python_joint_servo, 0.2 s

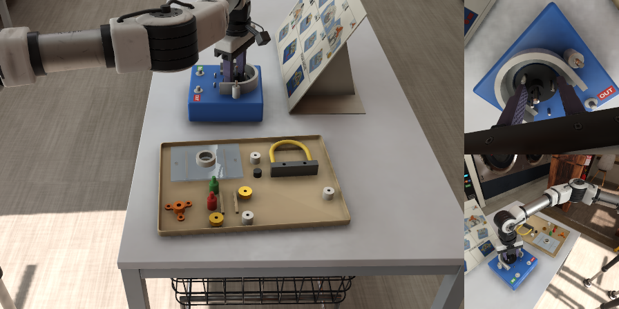R joints 7 91 -99 72 -85 82 -72, 782 300 83, -1 0 -100, -69 -73 1, 45. Torso joints 594. Base. Camera 534 -769 750, 17 75 -64, 98 -22 0
arm.servo_j([0.121, 1.592, -1.732, 1.262, -1.488, 1.425, -1.251])
arm.gripper.move(0.045)
torso.move(0.594)
base.move(0.000, 0.000, 0.000)

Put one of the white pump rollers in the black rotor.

arm.servo_j([0.132, 1.620, -1.714, 1.276, -1.469, 1.450, -1.250])
